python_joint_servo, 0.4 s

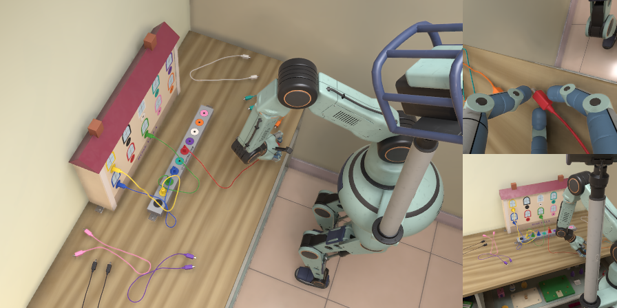R joints -18 46 116 -44 52 -10, 320 -26 819, -25 -63 -73, 27 68 -68, 23, tips 0 -20 147, 17 9 146, -17 9 146. Torso joints 288. Base. Camera 181 937 2420, 15 -47 -87, -93 -37 4
arm.servo_j([-0.308, 0.795, 2.025, -0.775, 0.916, -0.173])
arm.gripper.move(0.023)
arm.move_thumb(0.000, -0.020, 0.147)
arm.move_index(0.017, 0.009, 0.146)
arm.move_middle(-0.017, 0.009, 0.146)
torso.move(0.288)
base.move(0.000, 0.000, 0.000)

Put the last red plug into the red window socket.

arm.servo_j([-0.307, 0.802, 2.021, -0.777, 0.913, -0.170])
arm.gripper.move(0.008)
arm.move_thumb(0.000, -0.013, 0.146)
arm.move_index(0.010, 0.005, 0.145)
arm.move_middle(-0.010, 0.005, 0.145)
